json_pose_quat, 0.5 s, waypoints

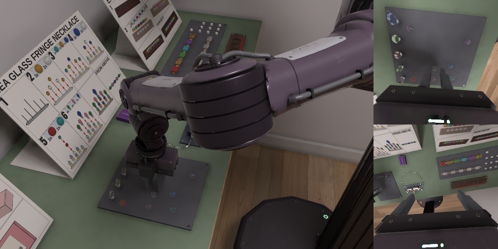R 539 -164 361, 0 0 -100, 0 -100 0, 110. L 455 303 43, 0 0 -100, -100 -9 0, 21. Camera 206 757 724, 25 -68 -68, -94 -35 1
{"right": {"position": [0.539, -0.164, 0.361], "rotation": [0.001, 1.000, 0.000, -0.001], "gripper": 0.110}, "left": {"position": [0.455, 0.303, 0.043], "rotation": [0.001, 0.738, -0.675, -0.001], "gripper": 0.021}}

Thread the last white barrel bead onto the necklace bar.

{"right": {"rotation": [0.000, 1.000, 0.000, -0.001]}, "left": {"position": [0.456, 0.310, 0.037], "rotation": [0.002, 0.741, -0.672, -0.002]}}
